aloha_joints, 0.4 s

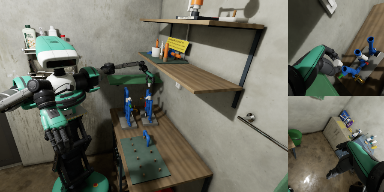R joints 92 48 -61 97 -113 93 -138, 535 -205 501, 0 0 -100, 100 0 0, 96, tips 15 -12 123, 21 106 124, 4 106 125, -13 107 122, -28 104 102. L joints 88 124 -83 57 111 -66 -39, 77 831 359, 0 -1 -100, -86 -51 0, 22, tips 15 -27 124, 23 -63 125, 6 -64 125, -10 -43 56, -22 -42 51. Torso joints 392. Base. Camera 1085 -368 939, -61 68 -42, 72 69 7
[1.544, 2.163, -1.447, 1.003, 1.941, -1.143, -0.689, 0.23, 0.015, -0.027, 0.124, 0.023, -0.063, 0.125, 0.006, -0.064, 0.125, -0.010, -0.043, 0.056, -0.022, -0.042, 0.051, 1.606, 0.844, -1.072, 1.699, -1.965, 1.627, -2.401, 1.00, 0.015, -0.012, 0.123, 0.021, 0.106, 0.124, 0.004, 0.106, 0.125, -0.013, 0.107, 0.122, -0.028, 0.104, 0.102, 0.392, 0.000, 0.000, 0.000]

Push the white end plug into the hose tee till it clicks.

[1.561, 2.125, -1.457, 0.897, 1.949, -1.163, -0.761, 0.07, 0.016, -0.041, 0.120, 0.022, -0.056, 0.123, 0.006, -0.058, 0.123, -0.010, -0.043, 0.056, -0.022, -0.042, 0.051, 1.606, 0.845, -1.072, 1.699, -1.965, 1.627, -2.401, 1.00, 0.015, -0.012, 0.123, 0.021, 0.106, 0.124, 0.004, 0.106, 0.125, -0.013, 0.107, 0.122, -0.028, 0.104, 0.102, 0.392, 0.000, 0.000, 0.000]
